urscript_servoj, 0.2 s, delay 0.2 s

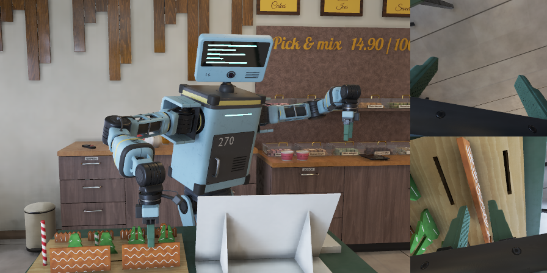R joints 88 85 -94 82 -89 71 -60, 366 -628 910, 0 0 -100, 83 -55 0, 28. L joints 110 72 -78 102 97 -108 52, 415 431 1151, 0 -1 -100, -35 94 0, 110. Torso joints 495. Base. Camera 1323 -1241 1367, -75 65 -12, 66 76 0
servoj([1.5316, 1.4858, -1.6427, 1.4324, -1.5465, 1.2365, -1.0431]) # right
rq_move(191) # right
servoj([1.9275, 1.2570, -1.3580, 1.7849, 1.6938, -1.8887, 0.9132]) # left
rq_move(0) # left
set_torso([0.495])
set_base([0.000, 0.000, 0.0000])

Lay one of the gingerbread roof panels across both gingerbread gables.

servoj([1.5105, 1.4767, -1.6519, 1.4241, -1.5436, 1.2054, -1.0420]) # right
